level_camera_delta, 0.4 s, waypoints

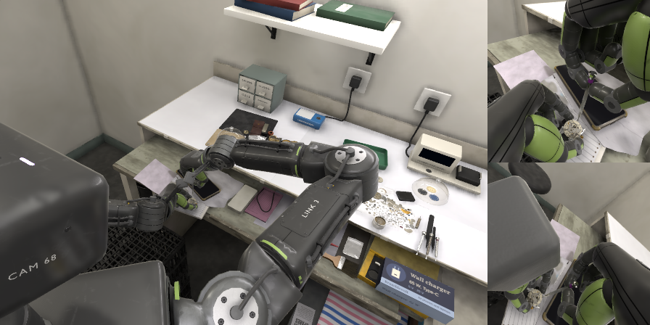R -106 640 612, -2 100 10, -77 -7 63, 0, tips 18 37 106, 20 52 108, 7 44 67, -10 42 59, -22 41 54. L -116 710 599, 58 74 34, 51 0 -86, 15, tips 16 -25 124, 16 -65 125, 7 -44 71, -9 -41 63, -21 -39 57. Camera 1544, 5 67 74, 100 -7 0

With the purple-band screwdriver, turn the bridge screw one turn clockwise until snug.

R496500500500467501500t500502499i500497498m500500500r500500500l500500500 L500501500499501499496t499497500i500503500m500500500r500500500l500500500
